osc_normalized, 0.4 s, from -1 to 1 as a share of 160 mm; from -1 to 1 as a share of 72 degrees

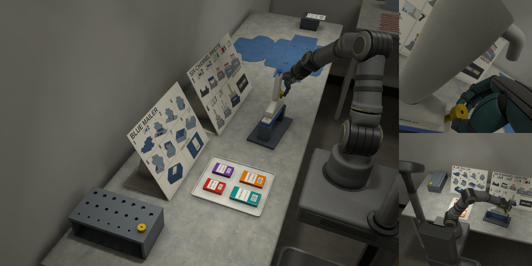R 361 -368 151, -1 0 -100, 83 -55 -1, 16, tips 11 25 104, 21 54 105, 5 53 104. Base. Camera 172 975 991, 30 -72 -63, -92 -39 2

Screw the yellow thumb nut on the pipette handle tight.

[0.008, 0.004, -0.002, 0.001, -0.002, 0.278, 0.50, -0.036, -0.125, 0.038, 0.010, 0.065, 0.016, 0.005, 0.066, 0.021, 0.000, 0.000, 0.000]
